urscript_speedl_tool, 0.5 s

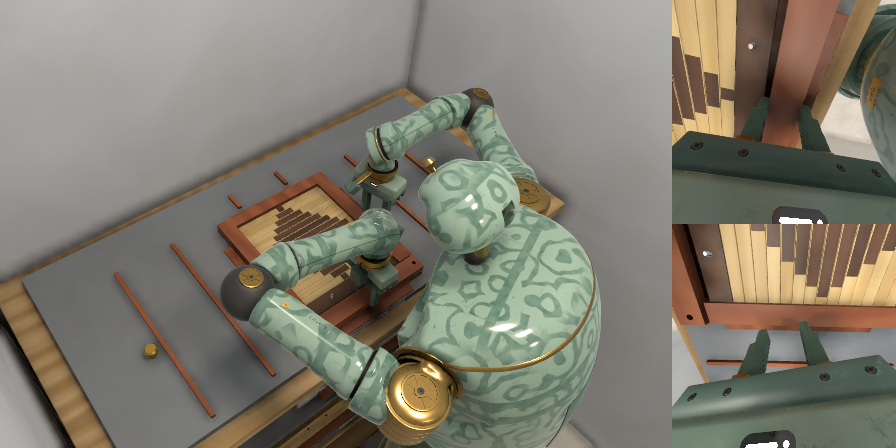R 141 1038 939, 0 100 0, -80 0 60, 39. L 120 1082 740, -1 100 0, 63 1 -78, 38. Base. Camera 1137, 4 76 65, 100 -5 0

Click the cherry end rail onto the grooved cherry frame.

speedl(in_tool([0.000, 0.000, 0.000, 0.00, 0.00, 0.00]), a=5) # right
rq_move(164) # right
speedl(in_tool([0.001, 0.000, 0.027, 0.00, 0.00, 0.00]), a=5) # left
rq_move(187) # left
set_base([0.000, 0.000, 0.000])
